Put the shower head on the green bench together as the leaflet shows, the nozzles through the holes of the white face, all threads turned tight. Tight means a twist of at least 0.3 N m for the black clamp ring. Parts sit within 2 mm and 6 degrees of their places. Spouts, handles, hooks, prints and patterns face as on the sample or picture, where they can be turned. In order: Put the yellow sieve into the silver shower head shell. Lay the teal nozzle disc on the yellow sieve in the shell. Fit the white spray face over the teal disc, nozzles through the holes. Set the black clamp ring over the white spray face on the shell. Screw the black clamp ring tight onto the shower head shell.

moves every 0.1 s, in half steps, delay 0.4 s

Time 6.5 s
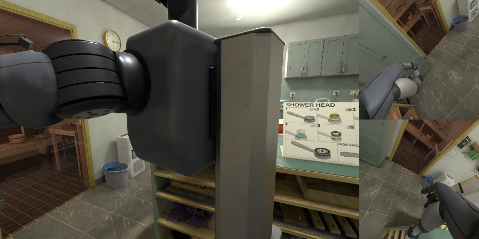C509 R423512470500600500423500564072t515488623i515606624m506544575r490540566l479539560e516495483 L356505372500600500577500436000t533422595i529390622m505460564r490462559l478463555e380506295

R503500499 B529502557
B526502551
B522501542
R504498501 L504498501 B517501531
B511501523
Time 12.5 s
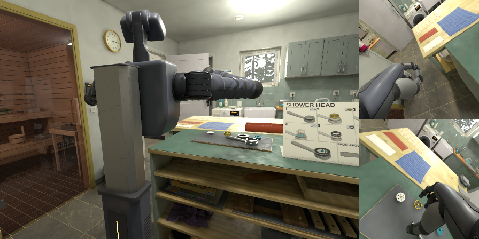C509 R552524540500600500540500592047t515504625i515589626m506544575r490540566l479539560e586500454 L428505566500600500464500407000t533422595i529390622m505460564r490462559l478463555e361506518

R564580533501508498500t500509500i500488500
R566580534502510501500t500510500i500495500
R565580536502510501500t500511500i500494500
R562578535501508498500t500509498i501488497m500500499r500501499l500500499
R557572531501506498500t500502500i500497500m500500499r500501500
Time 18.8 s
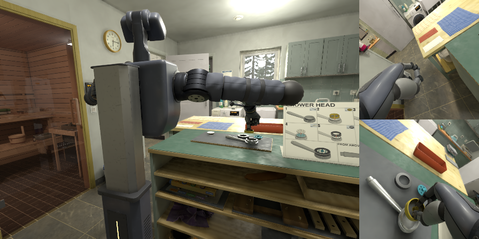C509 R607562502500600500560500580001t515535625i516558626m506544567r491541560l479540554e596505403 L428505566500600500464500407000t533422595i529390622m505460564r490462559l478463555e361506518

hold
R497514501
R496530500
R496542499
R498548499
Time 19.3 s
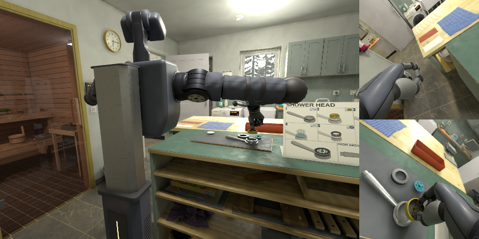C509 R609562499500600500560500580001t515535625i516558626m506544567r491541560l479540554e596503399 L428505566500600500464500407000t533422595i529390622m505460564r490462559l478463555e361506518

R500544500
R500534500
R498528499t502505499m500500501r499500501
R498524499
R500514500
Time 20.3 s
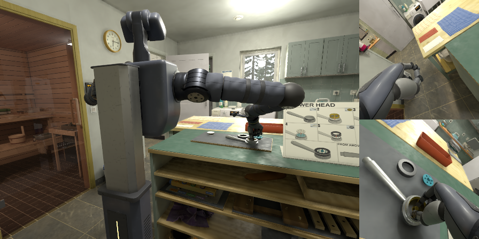C509 R608577499500600500560500580001t516535625i516558626m506544568r490541561l479540554e596507401 L428505566500600500464500407000t533422595i529390622m505460564r490462559l478463555e361506518

Rt501498499i499502500
Rt499496500i499500500
Ri500498500
Rt499498501
Rt499500501
Rt500501500i500501500
Rt500499500
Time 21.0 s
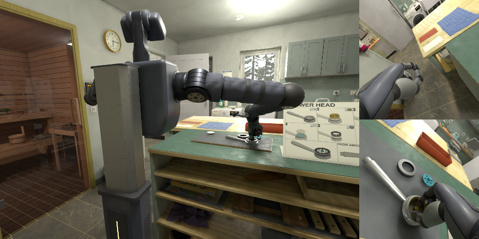C509 R608577499500600500560500580004t516532624i516559626m506544568r490541561l479540554e596507401 L428505566500600500464500407000t533422595i529390622m505460564r490462559l478463555e361506518

Rt500499500i500503501
hold
R500498500i500503501
R500486500t500499500
R500470500i499501500
R502456501500502500500t500501500i501502500
R504448506500506500500i501502500
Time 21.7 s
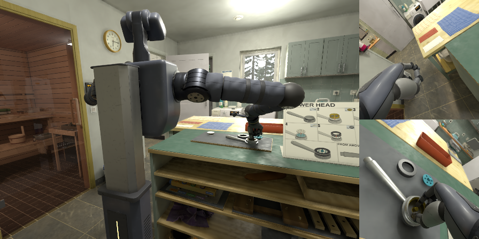C509 R608577499500600500560500580006t515530625i516559627m506544568r490541561l479540554e596507401 L428505566500600500464500407000t533422595i529390622m505460564r490462559l478463555e361506518

R512462513500512500500
R519480522500518500500i501502500
R529494530500526500500
R533498536500532500500i501502500
R536500540500534500500
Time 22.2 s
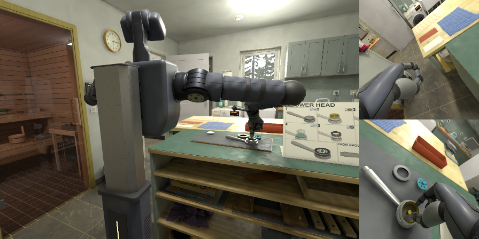C509 R609567500500600500563500578007t515531625i517562627m506544568r490541561l479540554e596505400 L428505566500600500464500407000t533422595i529390622m505460564r490462559l478463555e361506518

R536500540500536500500i501502500
R536500540500536500500i501501500
R536500540500534500500i501500500
R534500539499534497500
R533500536499532497500i501499500
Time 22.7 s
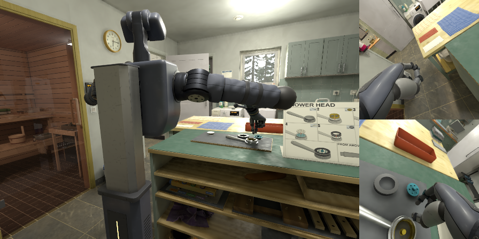C509 R618566509500600500581500558008t515531625i518565627m506544568r490541561l479540554e596509412 L428505566500600500464500407000t533422595i529390622m505460564r490462559l478463555e361506518

R528504532501524498500
R524510526501514498500
R522516521500506500500i501500500
R519516518
R511510511
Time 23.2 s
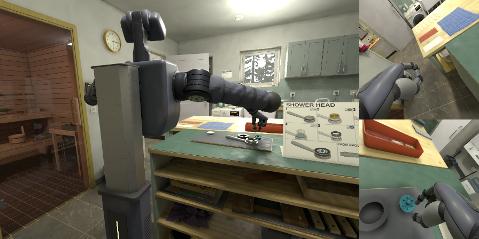C509 R627566520500600500595500530008t515531625i520565627m506544568r490541561l479540554e593514430 L428505566500600500464500407000t533422595i529390622m505460564r490462559l478463555e361506518

R502504505501500498500
hold
hold
R498514495500498500500i497499499m500500505r500500503l500499503
R497530492500496500500i495498499
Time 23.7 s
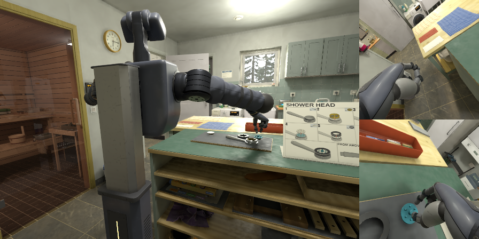C509 R631569524500600500597500526008t515531625i521564627m506544568r490541561l479540554e590515438 L428505566500600500464500407000t533422595i529390622m505460564r490462559l478463555e361506518

R496536494m500499505
R499530497r500500502l500500502
R498520499i499500500r500500502
Rr500500502l501500502
hold
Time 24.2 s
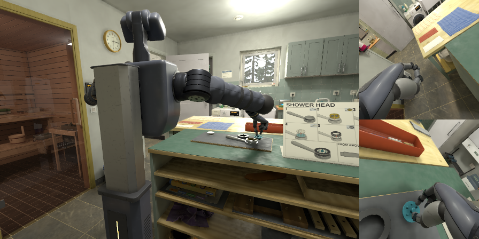C509 R631574524500600500596500528007t515531625i517563626m506544573r490541563l478539557e590517437 L428505566500600500464500407000t533422595i529390622m505460564r490462559l478463555e361506518

R504518500t502499500
hold
R501498498t501501500
R500484500
R502470501t500501500i499501500
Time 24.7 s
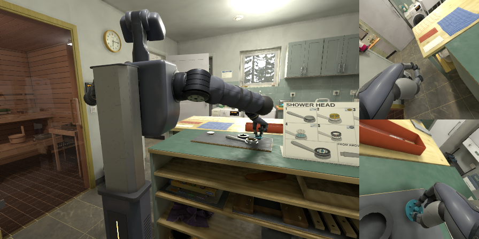C509 R630576524500600500596500528007t514530625i516562625m506543574r490541566l479539560e590518437 L428505566500600500464500407000t533422595i529390622m505460564r490462559l478463555e361506518

R502464501
R498474499
hold
R500498500
R502500501
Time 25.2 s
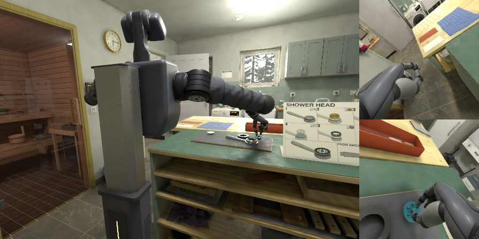C509 R631572523500600500596500528007t515531625i515563626m506543574r490541566l479539560e591517437 L429505566500600500464500407000t533422595i529390622m505460564r490462559l478463555e361506518

hold
R501510498500496500500
R501524496500494500500
R501534496500494500500
R501534498
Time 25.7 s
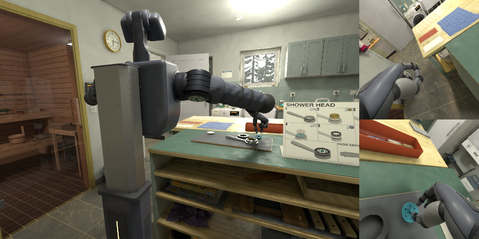C509 R631570524500600500596500528007t515531624i515563626m506543574r490541566l479539560e591515437 L428505566500600500464500407000t533422595i529390622m505460564r490462559l478463555e361506518

R500524500
hold
hold
Ri500499500
hold
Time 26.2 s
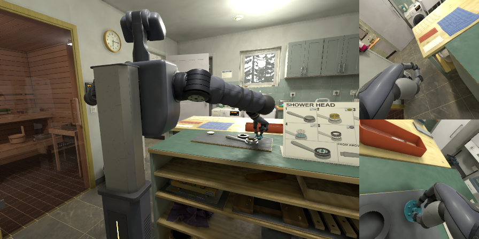C509 R631574523500600501595500531007t514531624i515563626m506543575r490541566l479539560e591517436 L428504566500600500464500407000t533422595i529390622m505460564r490462559l478463555e361505518

R503512499t502499501
R503498499
R502484501
R501470503t501499500i500501500
R497468501
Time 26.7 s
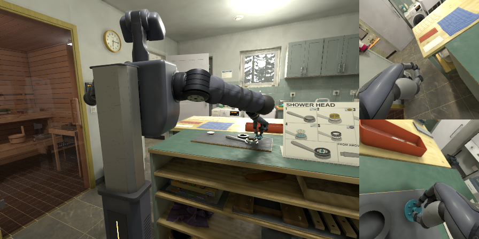C509 R631575523500600500595500531005t514532624i515562626m506543574r490541566l479539560e591517436 L428505566500600500464500407000t533422595i529390622m505460564r490462559l478463555e361506518

Rt499500500
hold
hold
hold
hold
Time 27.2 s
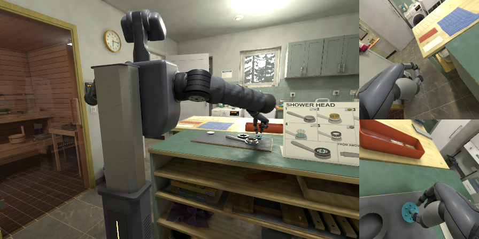C509 R631569523500600500595500531007t516531625i515562626m506543575r490541566l479539560e591515436 L428505566500600500464500407000t533422595i529390622m505460564r490462559l478463555e361506518

R501514498500502500500
R501528496500504500500
R501536498
R500534500
R500520500
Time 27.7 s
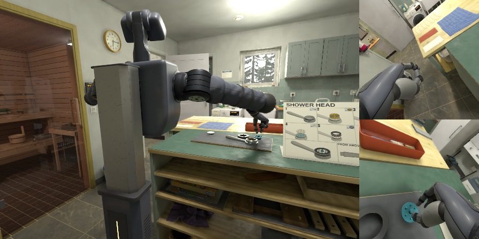C509 R631570523500600500595500531007t515531625i515563626m506543575r490541566l479539560e591515436 L428505566500600500464500407000t533422595i529390622m505460564r490462559l478463555e361506518

Rt502501500
Rt502500500
hold
Rt503500500
R503510499
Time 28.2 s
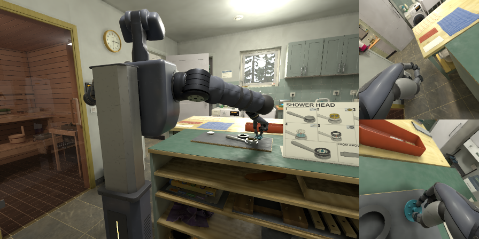C509 R630574523500600501596500529006t513532624i515562626m506543575r490541566l479539560e591517437 L427504566500600500464500407000t533422595i529390622m505460564r490462559l478463555e361505518

R500498500t504500500
R499492502
R499488504
R497498501t499500500
R496514499t498500500
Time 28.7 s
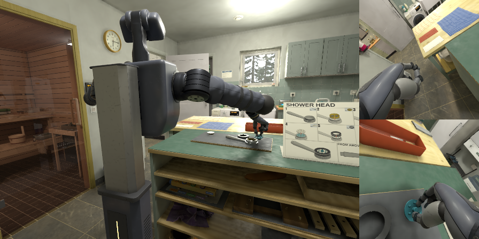C509 R631574523500600500596500529006t514532624i515562626m506543575r490541566l479539560e591517437 L428505566500600500464500407000t533422595i529390622m505460564r490462559l478463555e361506518

R498518499
hold
hold
hold
Ri500498500
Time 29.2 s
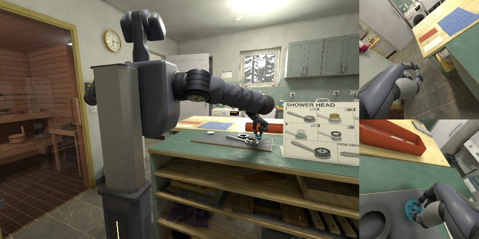C509 R630575523500600500596500530006t516531624i515562626m506543575r490541566l479539560e591517436 L428504566500600500464500407000t533422595i529390622m505460564r490462559l478463555e361506518

Rt500504500i501495500
hold
Rt500505500i500499500
Rt500505500
R500502500t500505500
Rt500502499i501495499
Rt500506498i501490497m500500498r500500498l500500498
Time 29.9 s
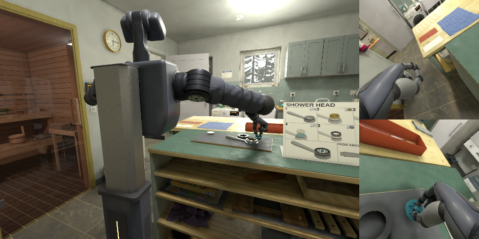C509 R630576523500600500596500529004t515533624i516560626m506543575r490541566l479539560e591517437 L428505566500600500464500407000t533422595i529390622m505460564r490462559l478463555e361506518

Rt500507497i501490497m500500497r500500497
Ri501491497m500500497l501500497
Rm500500497r500500497
R500490500m500500497r500500497l501501498
R500474500m500500497l500500498
R499454497i501492498m500500497r500500497l500500498
R494442493500498500500
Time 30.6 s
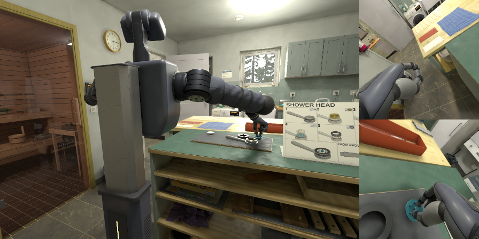C509 R630576523500600500596500530001t515535624i516559626m506543572r490541563l479539557e591517437 L428505566500600500464500407000t533422595i529390622m505460564r490462559l478463555e361506518

R484448481500492500500m500500497r500501498l500501498
R470464467500484500500
R455480450500476500500
R440490434499470502500m500501498r500501499l500501499
R432496427499466502500
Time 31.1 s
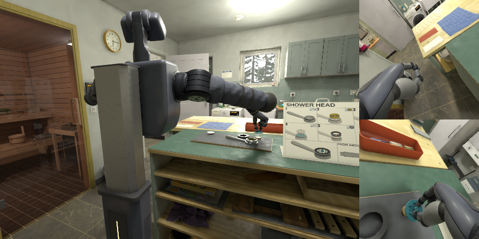C509 R629565522500600500595500531001t515535624i516559626m507544567r490541559l479540554e592514435 L428505566500600500464500407000t533422595i529390622m505460564r490462559l478463555e361506518

R433498429499466502500
R444498444499472502500
R461498461499482502500
R479500481499490502500
hold
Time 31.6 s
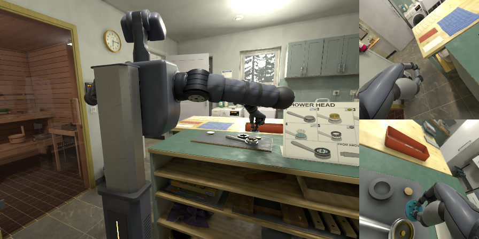C509 R615562506501600500584499554002t515535624i516558626m507545564r490542558l478541552e596509414 L428505566500600500464500407000t533422595i529390622m505460564r490462559l478463555e361506518

hold
R500500500
hold
R501510498
R501526498500502500500
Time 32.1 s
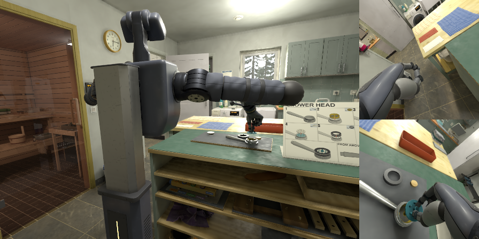C509 R608561499500600500577500564002t515535624i516558626m507545564r490542558l478541552e596505403 L428505566500600500464500407000t533422595i529390622m505460564r490462559l478463555e361506518

R500540500
R502546501
R501540498500502500500
R501528498
R500516500
hold
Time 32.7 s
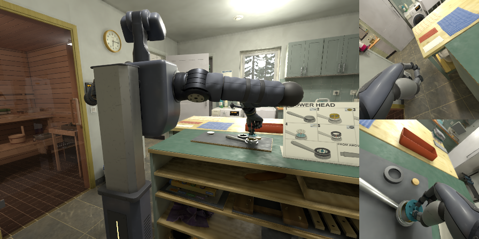C509 R608566499500600500578500563002t515535624i516558626m507545564r490542558l478541552e596506403 L428505566500600500464500407000t533422595i529390622m505460564r490462559l478463555e361506518

hold
Rt500501499i500501500
Rt500497500i500502500
hold
Rt500496500
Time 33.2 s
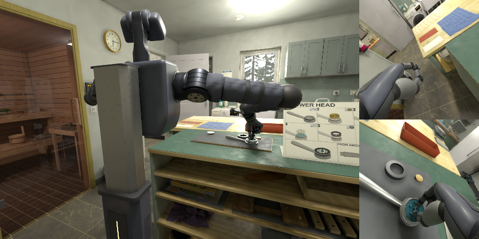C509 R608573499500600500578500562002t515534624i516558626m507545564r490542558l478541552e596508404 L428505566500600500464500407000t533422595i529390622m505460564r490462559l478463555e361505518

Rt500496500i500502500
Ri500501500
Rt500498501i500499500
hold
hold
Rt501503500i500501500
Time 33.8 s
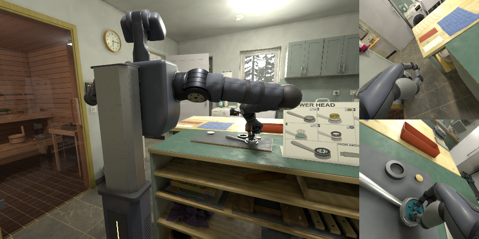C509 R608573499500600500578500562006t515531624i516560625m507545564r490542558l478541552e596508404 L428505566500600500464500407000t533422595i529390622m505460564r490462559l478463555e361506518

Rt501504499
Rt501505499
R500498500t501504499i500499500
R500486500
R500468500t500501500
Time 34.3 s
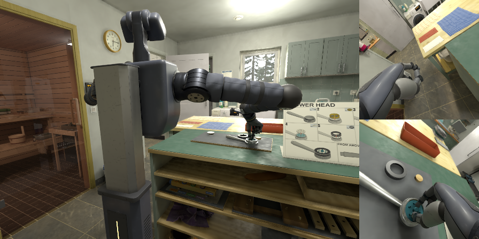C509 R608573499500600500578500562005t516531624i516559625m507545564r490542558l478541552e596508404 L428505566500600500464500407000t533422595i529390622m505460564r490462559l478463555e361506518

R500460500t500499501
R501460498t499497501
R501474498t499496501
Rt499497500
Rt500500499i500501500
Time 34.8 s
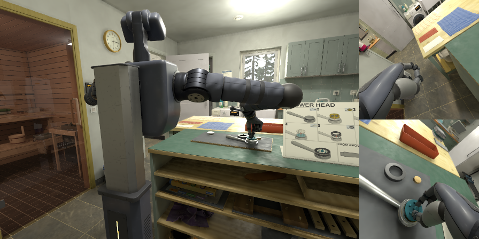C509 R608568499500600500578500562003t516534624i516560626m507545564r490542558l478541552e596507404 L428505566500600500464500407000t533422595i529390622m505460564r490462559l478463555e361506518

Ri501502500
hold
Rt500498501i500506501m500499502
Rt499486503i500516503m499498518r500500501
Rt500475502i503526502m498516547r500499503l500500502
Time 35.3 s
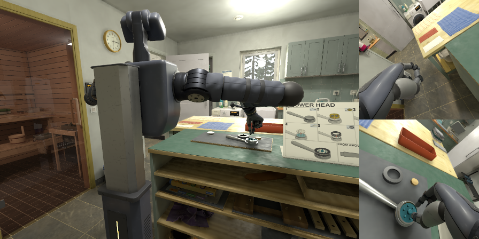C509 R608564499500600500578500562006t515530624i516559626m507545564r490542558l478541552e596506403 L428505566500600500464500407000t533422595i529390622m505460564r490462559l478463555e361506518

Rt500464498i506534498m499549555r500499504
Rt500472496m501561538r500497505l500499503
Rt500482497i504514498m501539513l501498506
Rt500492498i502506499m501517500r500499503l501498504
Ri501505499m500508500l501499503
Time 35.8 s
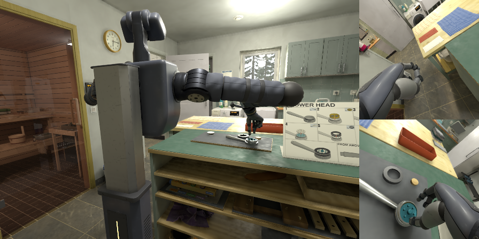C509 R608564499500600500578500562038t515512627i518582628m505549600r490541560l478541553e596506403 L428505566500600500464500407000t533422595i529390622m505460564r490462559l478463555e361506518

hold
Rr500501501l500500501
hold
Rr500501501
hold
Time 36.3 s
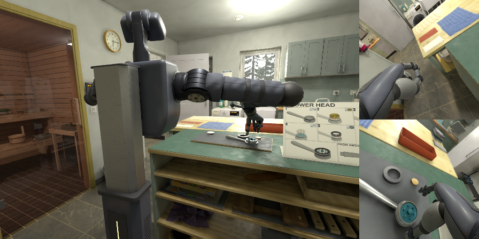C509 R608564499500600500578500562096t515488623i524605625m506604625r490539565l479539559e596506403 L428505566500600500464500407000t533422595i529390622m505460564r490462559l478463555e361506518

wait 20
Ri498501499m499488501
Ri495501499m499460489
Ri493502499m500444466
Ri494503498m501456452
Rm502480463
hold
Rm500499495
